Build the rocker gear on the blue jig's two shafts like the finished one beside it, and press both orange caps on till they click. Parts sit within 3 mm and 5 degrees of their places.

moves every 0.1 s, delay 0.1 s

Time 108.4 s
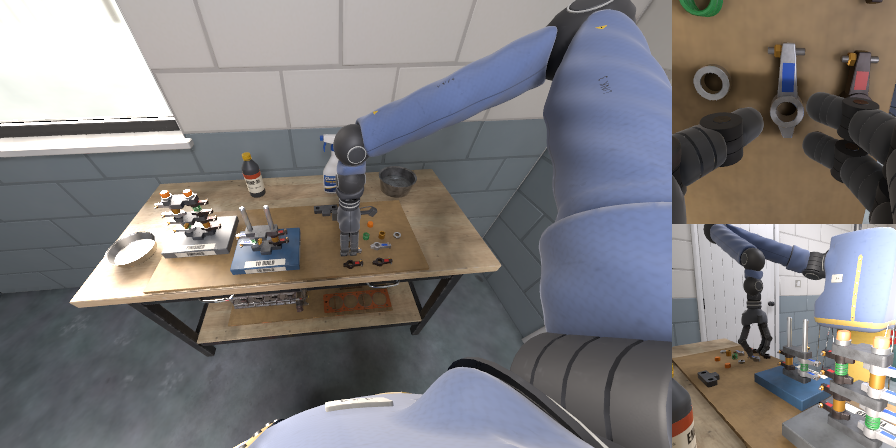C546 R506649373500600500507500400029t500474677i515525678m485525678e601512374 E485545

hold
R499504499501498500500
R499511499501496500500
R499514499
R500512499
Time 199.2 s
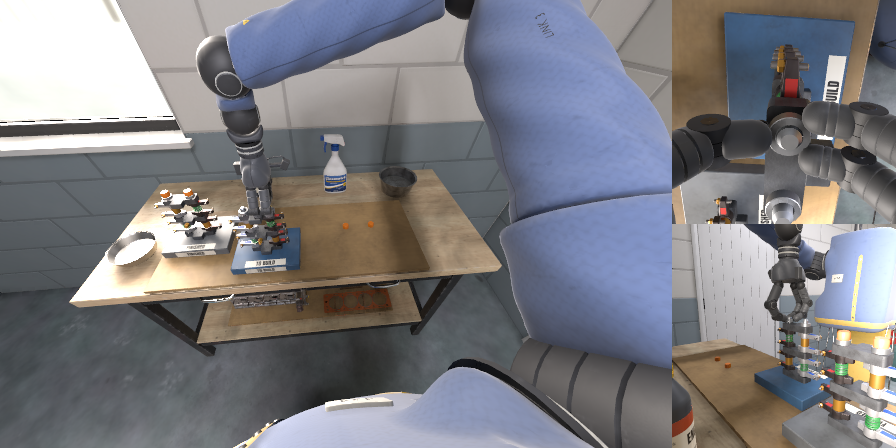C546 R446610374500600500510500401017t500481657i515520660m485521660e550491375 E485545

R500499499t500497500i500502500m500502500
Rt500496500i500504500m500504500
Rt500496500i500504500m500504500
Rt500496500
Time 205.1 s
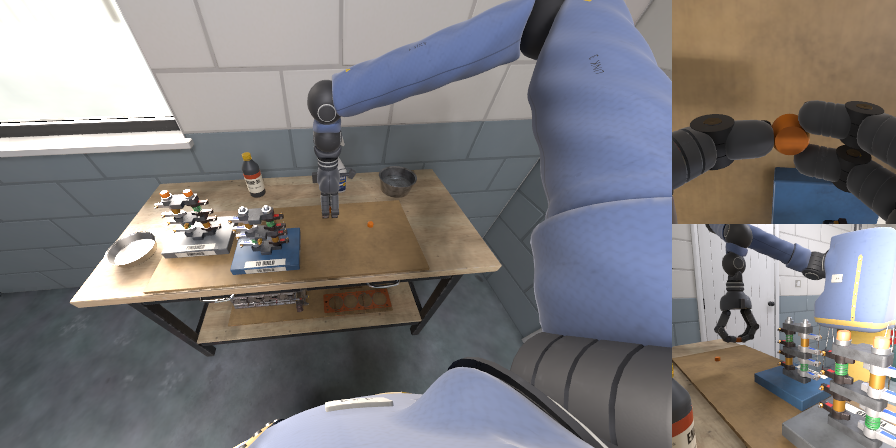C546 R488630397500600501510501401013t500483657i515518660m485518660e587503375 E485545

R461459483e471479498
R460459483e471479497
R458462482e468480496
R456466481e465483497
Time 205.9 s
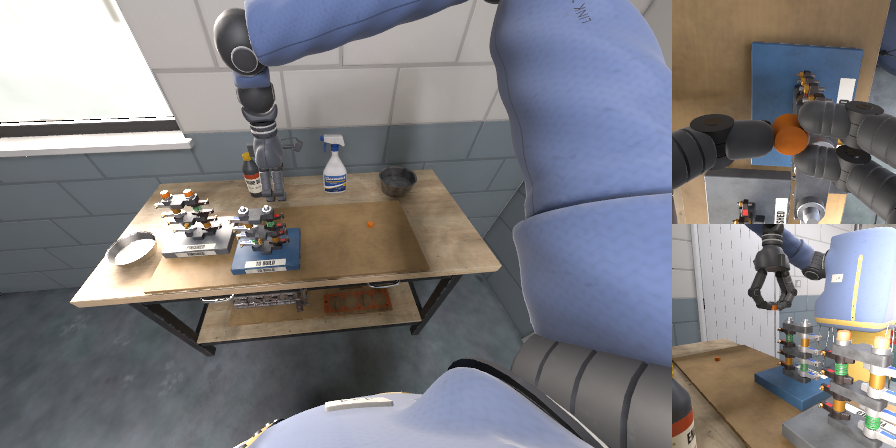C546 R451601382500600501510500401012t500483657i515518660m485518660e556485373 E485545

R452499478e456503499
R458500481e462504499
R469500487e473504499
R480500491e483503500
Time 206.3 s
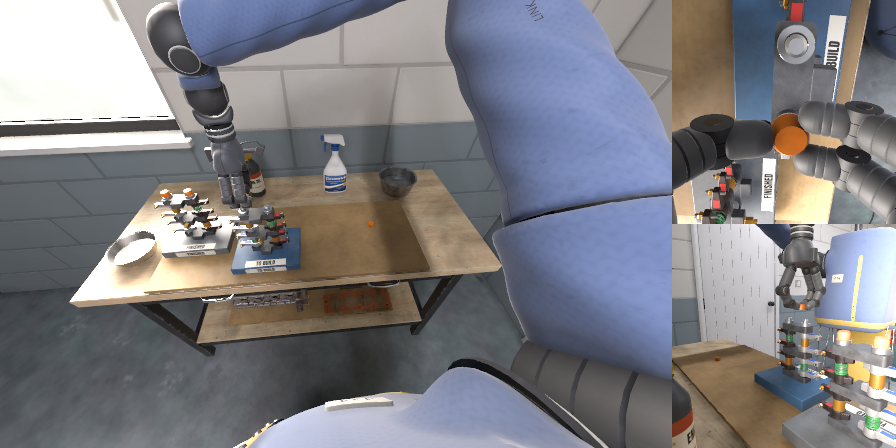C546 R431600373501600500510500401012t500483657i515518660m485518660e536485371 E485545

R491499495
hold
hold
R503503501
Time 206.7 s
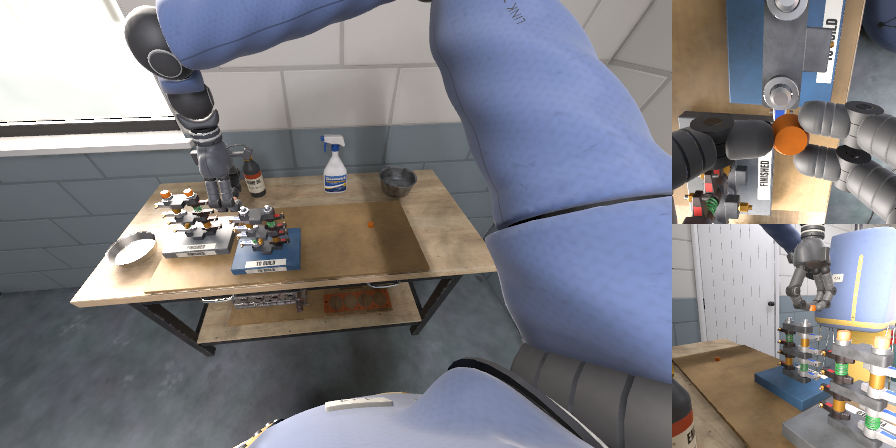C546 R426601371500600501510500401012t500483657i515518660m485518660e532485371 E485545

R507507504
R508510504499500501500
R505510502
R502509501500500500500
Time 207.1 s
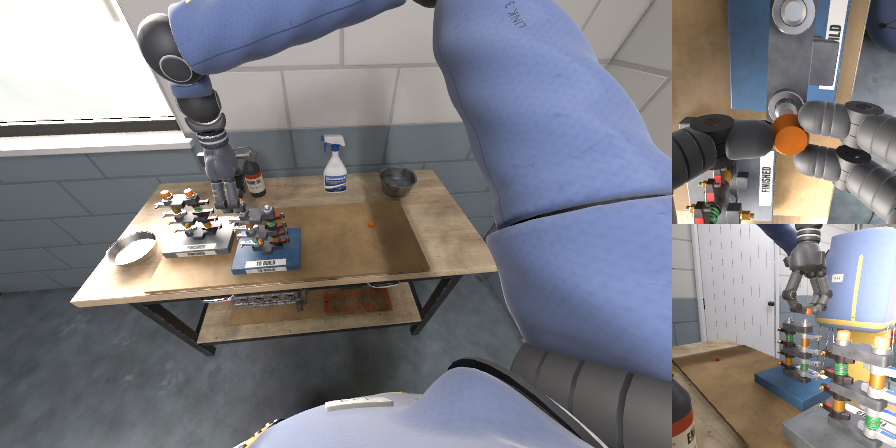C546 R428603372500600500510500401012t500483657i515518660m485518660e534487373 E485545

R499507499
R498507498
R499506498t500506498i500492496m500493497
R500503499t500502499i500497499m500498499
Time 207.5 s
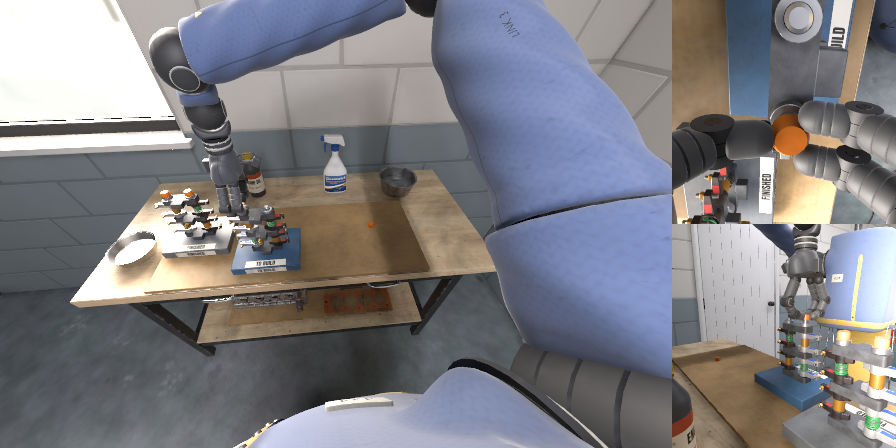C546 R429607373500600500510500401013t500483657i515518660m485518660e534490374 E485545

R500501499t500499500i500501500m500501500
Rt500498500i500502500m500503500
Rt500497500i500504500m500504500
Rt500496500i500505500m500505500
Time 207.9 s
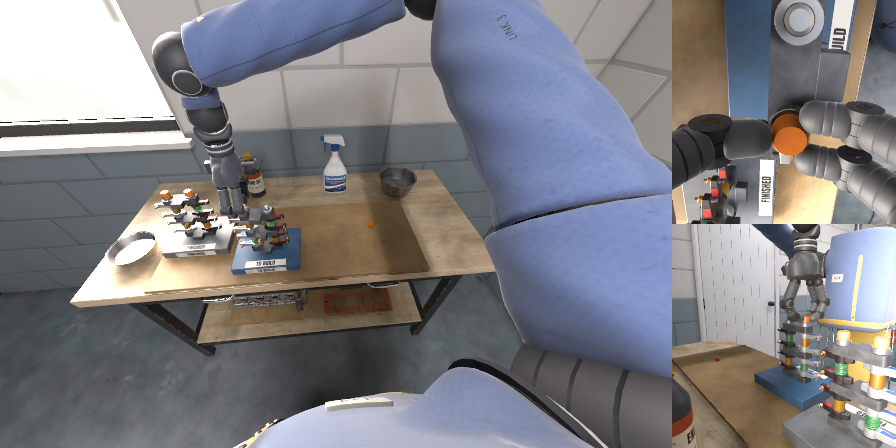C546 R429608373499600500510500401015t500481657i515519660m485519660e534491374 E485545

Rt500495500i500505500m500504500
Rt500496501i500503500
Rt500497501i500501500
hold
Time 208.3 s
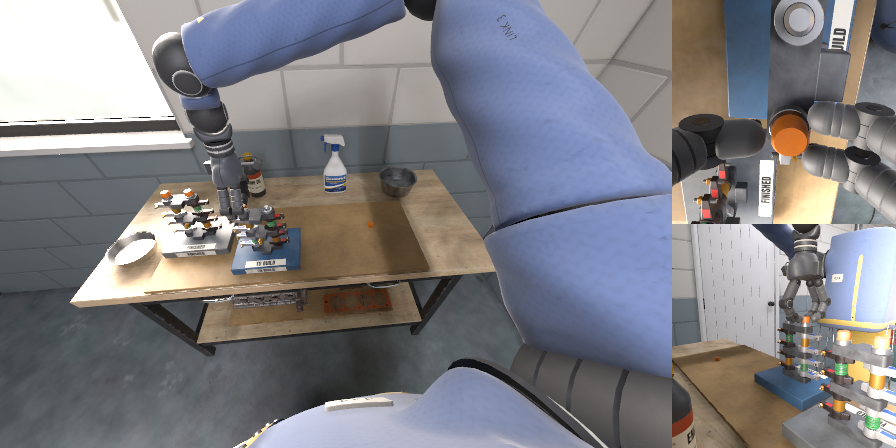C546 R429609373500600500510500401025t500476658i515524660m485523660e534491374 E485545

hold
hold
R499492498
R499485497
R500483491
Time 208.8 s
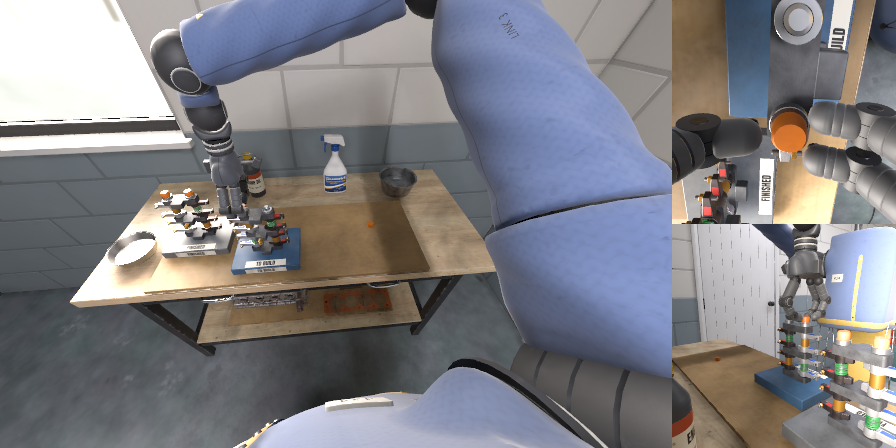C546 R429607373500600500510500401027t500475658i515524660m485524660e534490374 E485545

R501486484e501491495
R501495483
R500503486
R500508492
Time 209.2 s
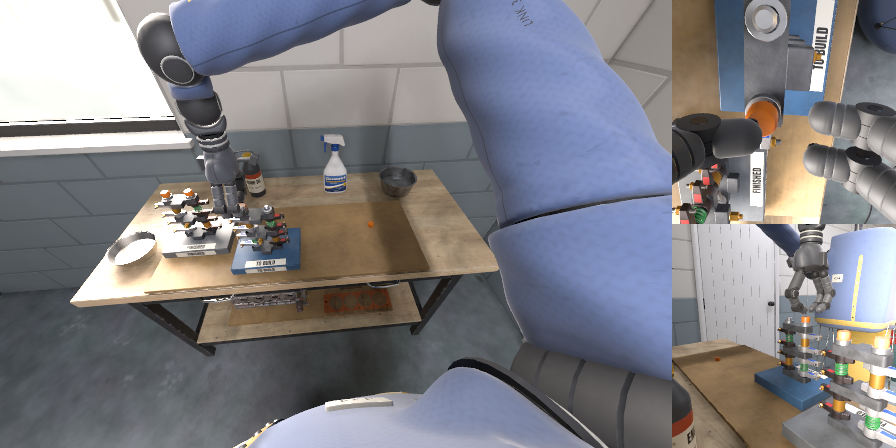C546 R429603367499600500510500401027t500475658i515524660m485524660e535486372 E485545

R499509497
R499508498
R500510497t500499502
R500513497
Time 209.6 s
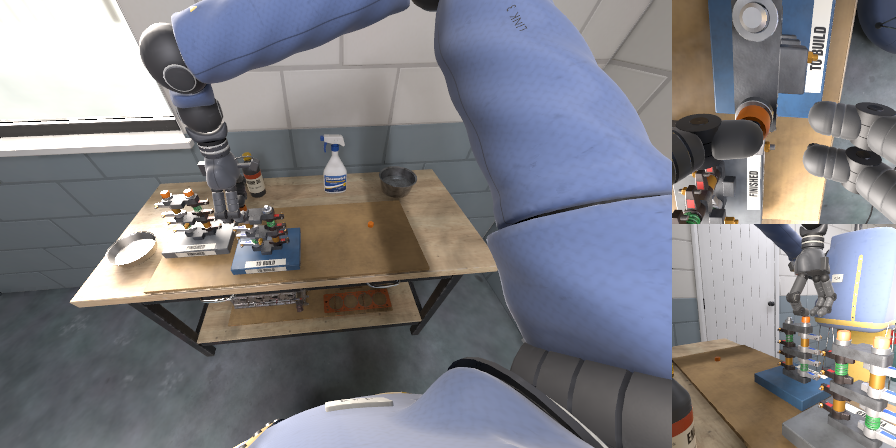C546 R429605366499600501510501400026t500476656i515524660m485524660e535488373 E485545

R499514498t500499504
R500514497t500499505
hold
R500512496t500498508
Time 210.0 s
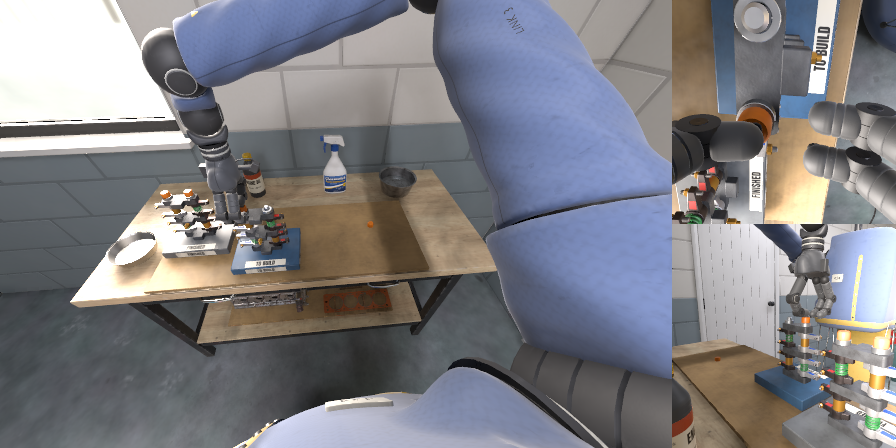C546 R429606367499600502510502401025t500476653i515524660m485524660e534489374 E485545

Rt500497508
Rt500496509
Rt500496510
R500511496t500495511
R500507496t500495511
R500502496t500494511
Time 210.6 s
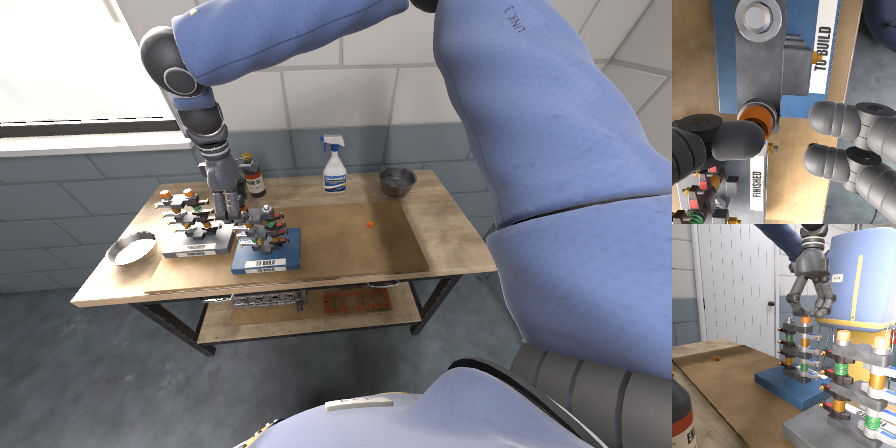C546 R429606367499600503510503401025t500476656i515524660m485524660e534488374 E485545

R500496497t500493511
R499491499
R498492508e501497499
R498496516t500496501
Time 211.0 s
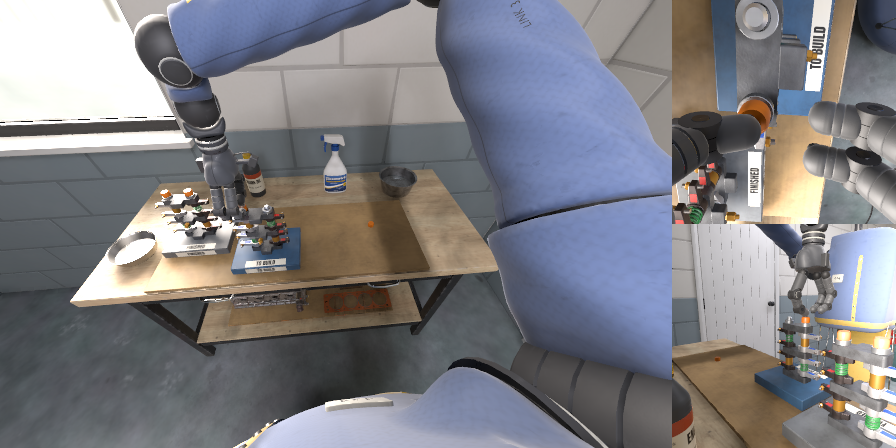C546 R429602367499600501510501401030t500472666i515524660m485524660e535487373 E485545

R498503514t500497499
R499509508t500503494
R499511503t500505493
R499510500
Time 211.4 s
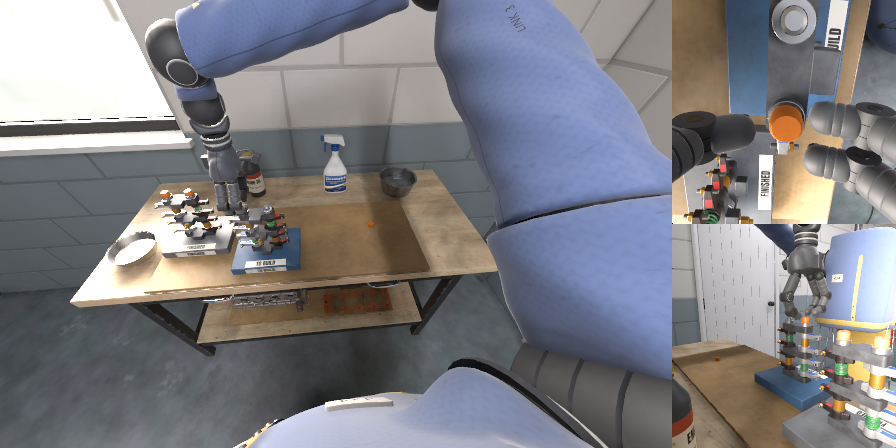C546 R429605373500600499510500401030t500471663i515524660m485524660e535488373 E485545

R499506498t500502497
hold
hold
Rt500504499i500496500m500496500
Rt500505500i500495500m500495500
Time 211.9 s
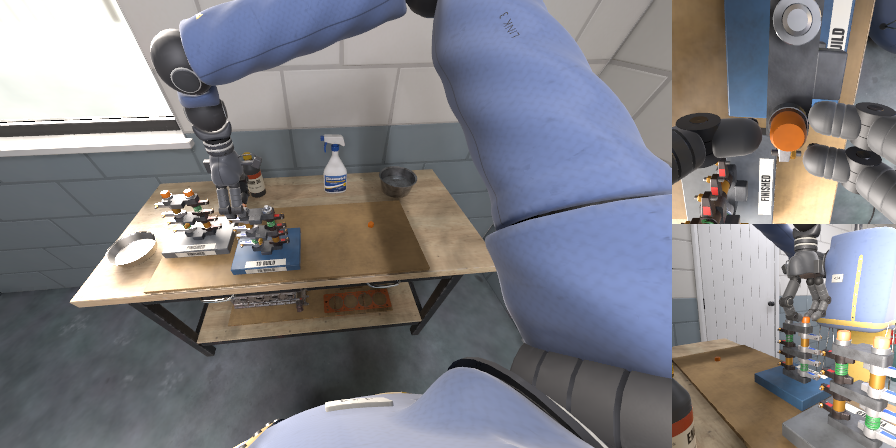C546 R429608373500600500510500401027t500475659i515524660m485524660e534490374 E485545

Ri500495500
Rt500503500i500495500m500495500
Rt500503500i500495500m500495500
Rt500503500
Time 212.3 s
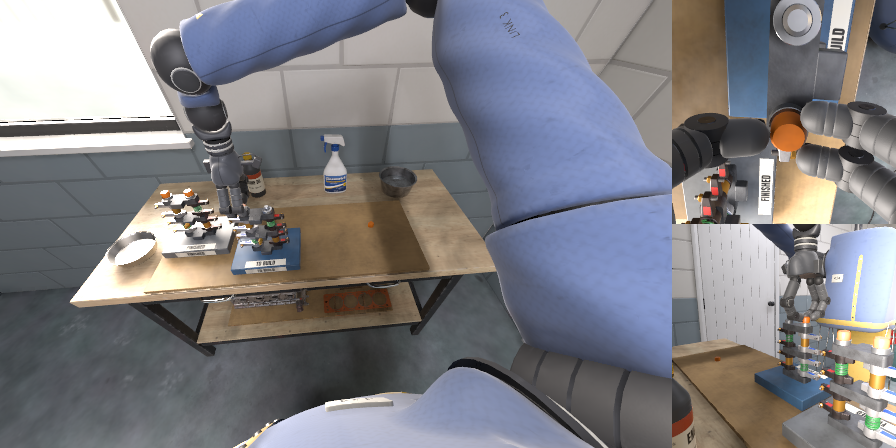C546 R429608373500600500510500401017t500479659i515519660m485519660e534490374 E485545

Rt500500499i500499500m500499500
Rt500501498i500498499m500498499
Rt500504497i500496498m500496498
Rt500506497i500494497m500494497
hold
R499498499t500506498i500493497m500493497
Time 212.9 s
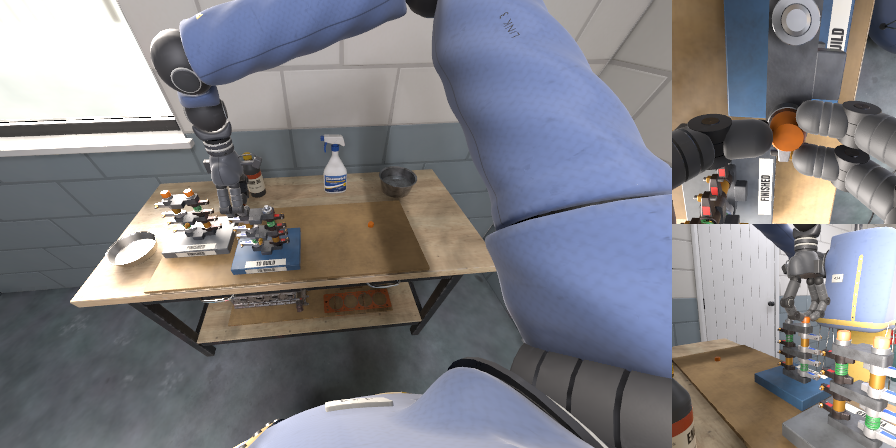C546 R429608373500600500510500401013t500482658i515517660m485517660e534490374 E485545

R499496499
R499495499
R499495499i500493496
Rt500504498
hold
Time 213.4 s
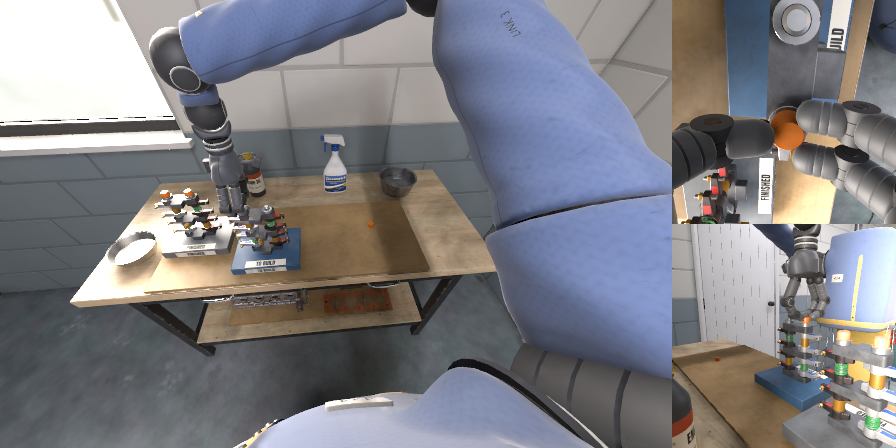C546 R429607372500600500510500401012t500482658i515517661m485517661e535489374 E485545

Rt500503498i500494496m500494496
hold
Rt500502499i500496498m500496498
Rt500501499i500499499m500499499
Rt500499500i500501500m500501500
Rt500498500i500502500m500502500
Rt500496500i500504500m500504500
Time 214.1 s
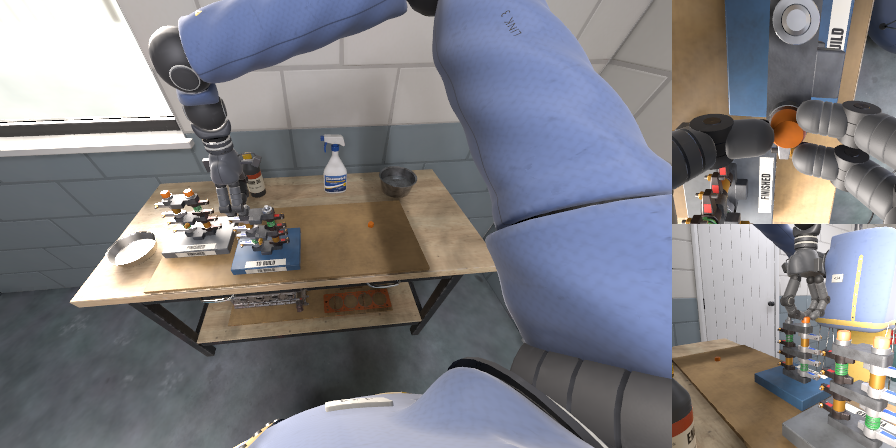C546 R429606373500600500510500401012t500482658i515517661m485517661e535489374 E485545

Rt500495500i500505500m500505500
Rt500494500i500506499m500506499
hold
hold
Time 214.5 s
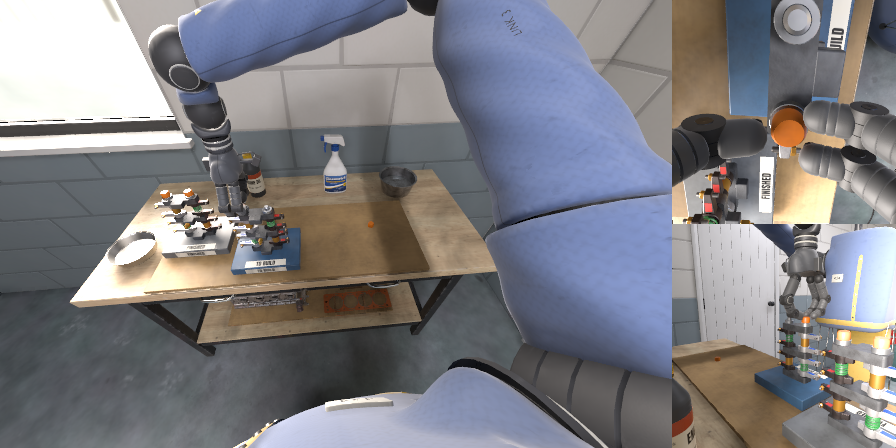C546 R429606373500600500510500401023t500477658i515522661m485522661e535489374 E485545

hold
R500497499
R500490498
R502483498t500499500i500501500m500501500
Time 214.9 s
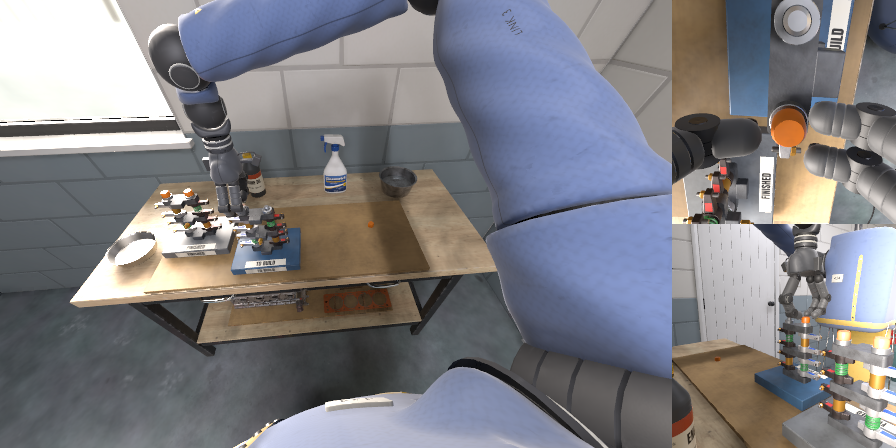C546 R429606373500600500510500401028t500474658i515524660m485524660e535489373 E485545

R514480501
R529482506m500501500e529489497
R544489513e542494499
R551498517e548501501
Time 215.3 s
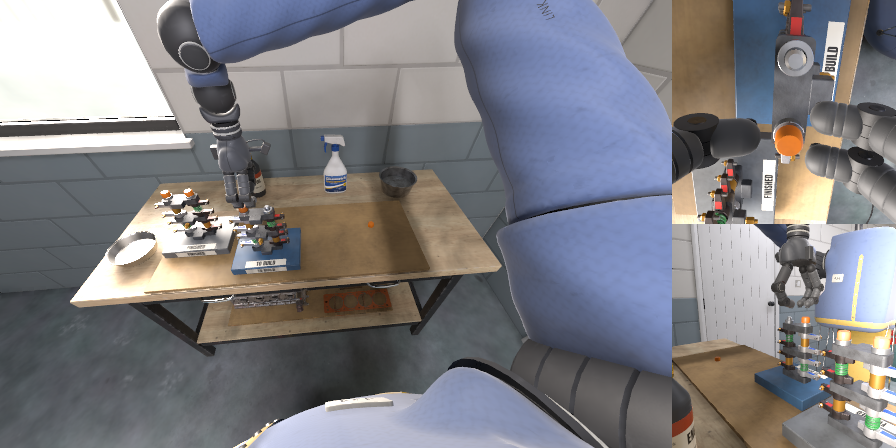C546 R438598375499600500510500401029t500474658i515525660m485525660e543485372 E485545

R554508518e549507502
R552513517e547510502
R550520515e544514503
R547525515
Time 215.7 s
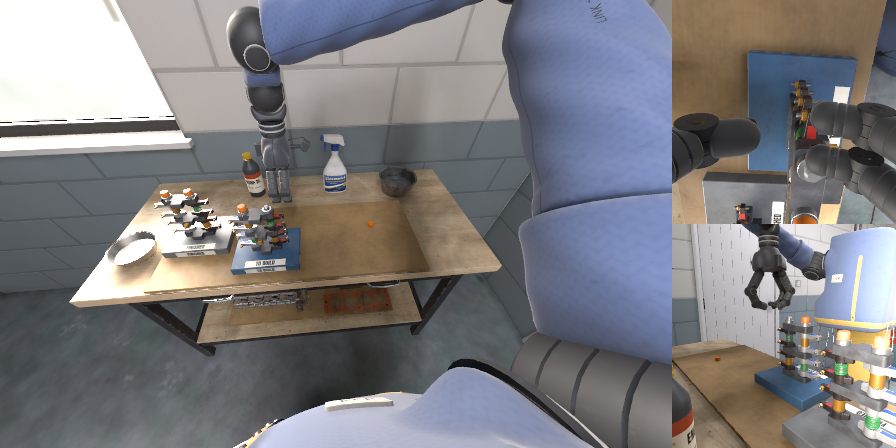C546 R461602383499600500510500401029t500474658i515525660m485525660e564486372 E485545

R546528514
R546530515
R547530515e538520499
R546529514e537518497
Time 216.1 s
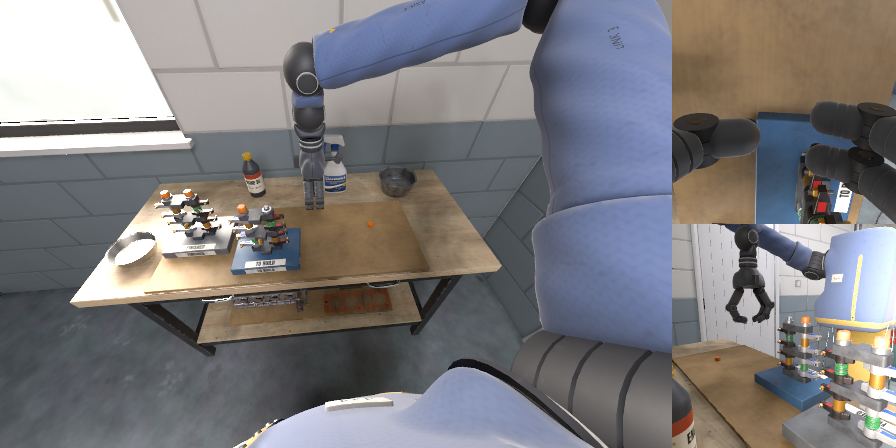C546 R482616390499600499510499401029t500474658i515525660m485525660e583495373 E485545

R546529514e538520496
R546530514e536523496
R546530515e536523495
R546529515e535522493
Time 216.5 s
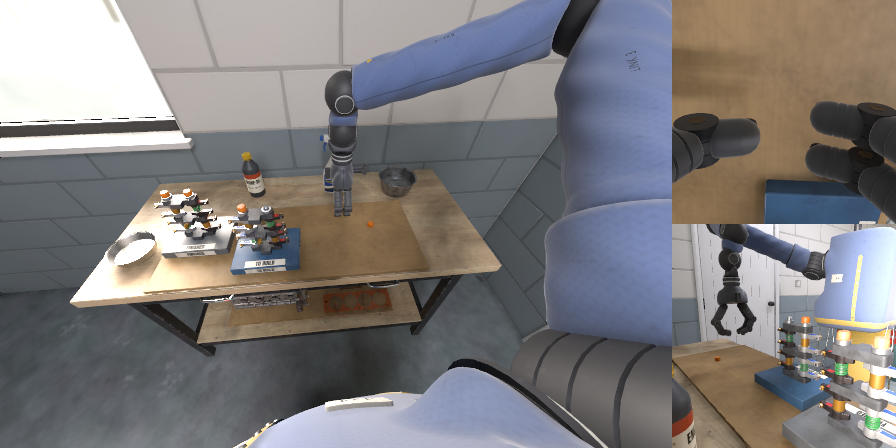C546 R502629397499600499510499401029t500474658i515525660m485525660e599503371 E485545

R547530514e534522492
R545531514e532522492
R538531512
R529532509
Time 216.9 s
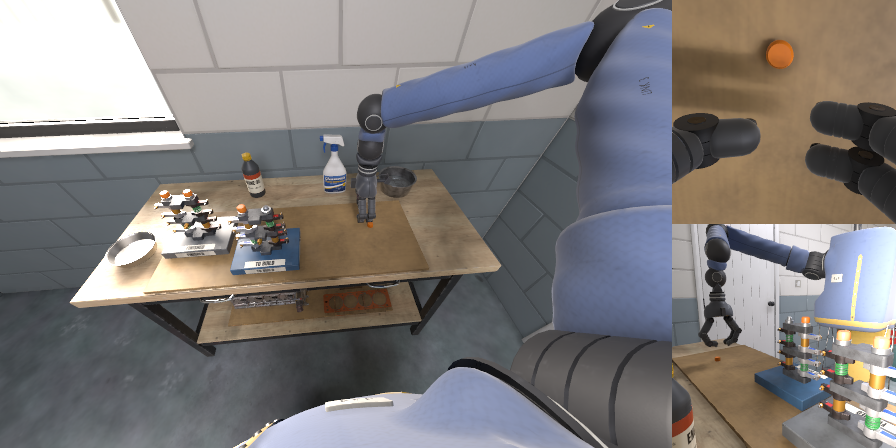C546 R522643404499600499510499401029t500474658i515525660m485525660e614512368 E485545

R519525505e514525499
R510517502e512527500
R503507500e508518500
R500501499
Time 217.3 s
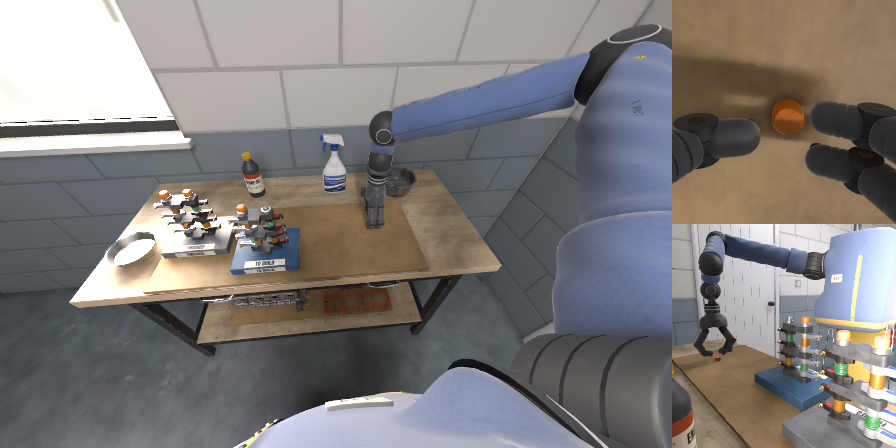C546 R530654406500600499510499401029t500474658i515525660m485525660e620522367 E485545

hold
hold
R499505499
R499512499
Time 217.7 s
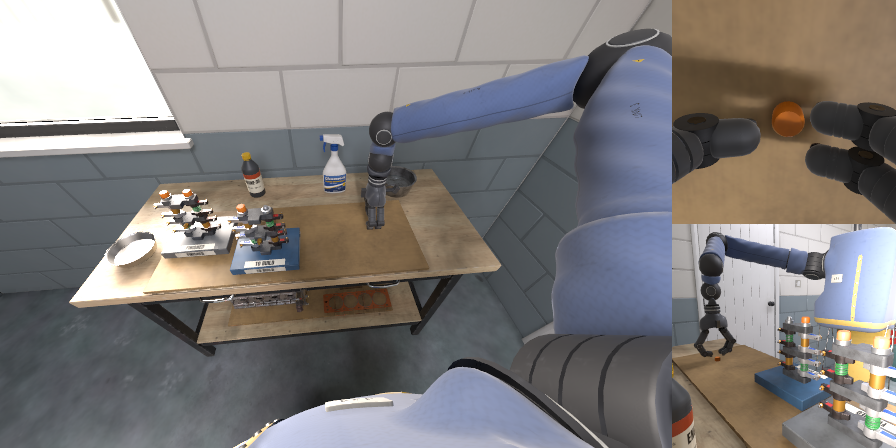C546 R530654407500600500510500401029t500474658i515525660m485525660e621523367 E485545

R500514498
R500511499
R500506499
hold
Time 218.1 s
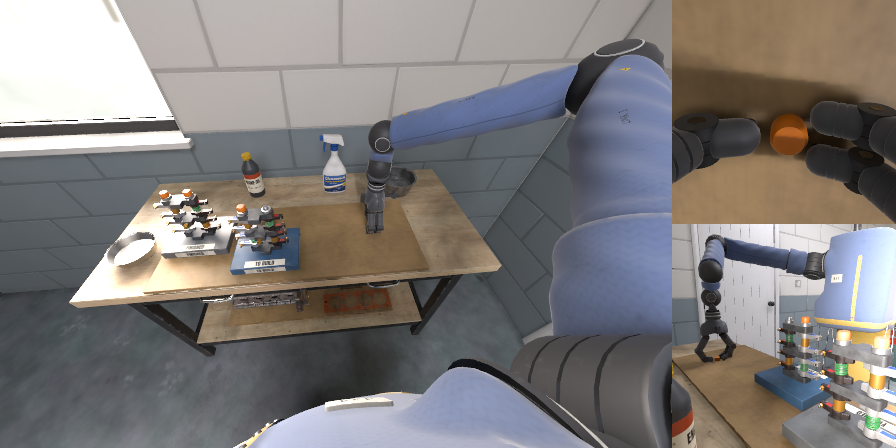C546 R530660406500600499510499401029t500474658i515525659m485525660e620526368 E485545

Rt500504501i500496501m500496501
Rt500507501i500493501m500493501
R499500499t500505498i500497499m500496499
Rt500509495i500493496m500493496
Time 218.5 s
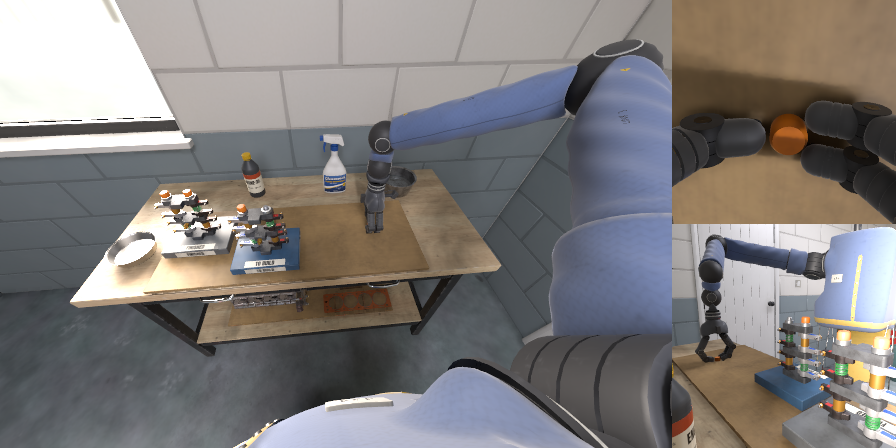C546 R530660407500600499510499401020t500478658i515521660m485521660e620527369 E485545

Rt500512493i500490495m500490495
Ri500491497
Rt500509497
Ri500491497m500491497
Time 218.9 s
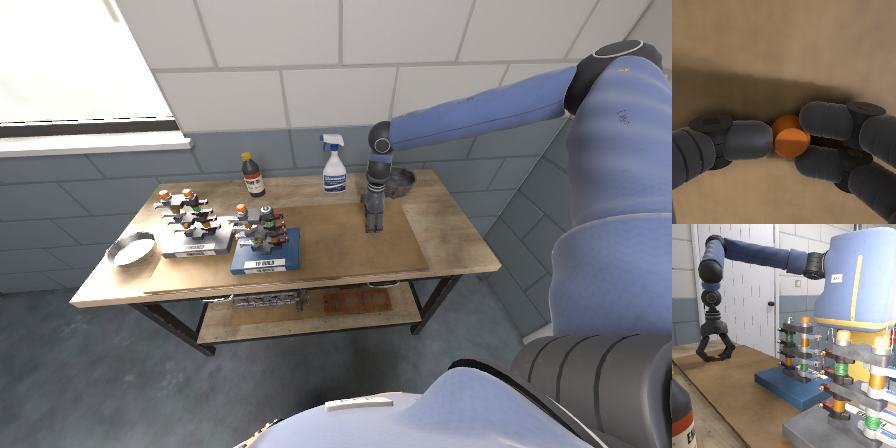C546 R530660406500600499510499401013t500483656i515518658m485518658e620527368 E485545

Rt500510496i500490496
R500498499m500490496
R500492499
R498482498
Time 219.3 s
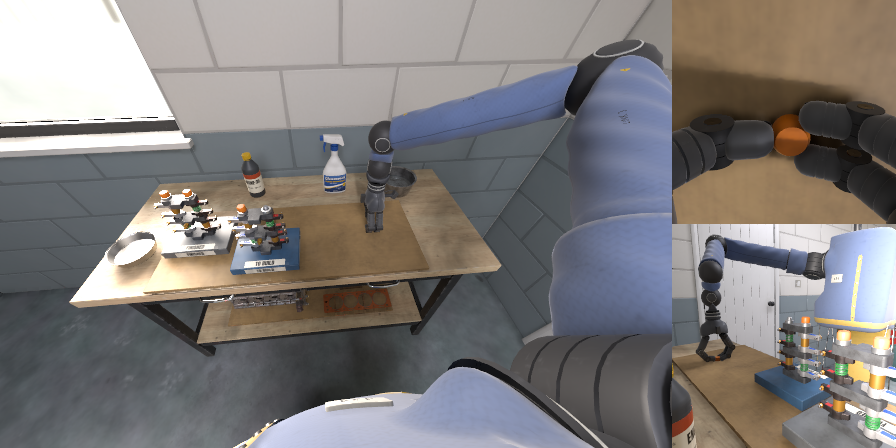C546 R530660406500600499510499401013t500483656i515518659m485518659e620527368 E485545

R493468496t500511495i500489495m500489495e501484496
R486459493e494479498
R472459488e485479503
R459464484e474481509
